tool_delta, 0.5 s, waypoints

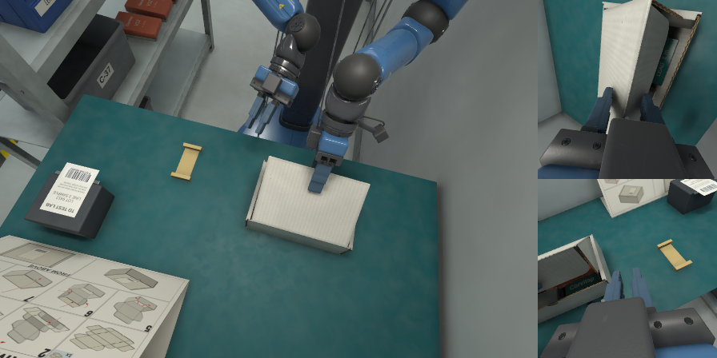R 21 546 358, -42 55 -72, -86 0 50, 17. L 156 544 230, -12 87 -48, 22 50 84, 45. Base. Camera 687, 9 92 38, 100 -10 0

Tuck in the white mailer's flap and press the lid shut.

R500500500 L501526520528501500499 B500500500
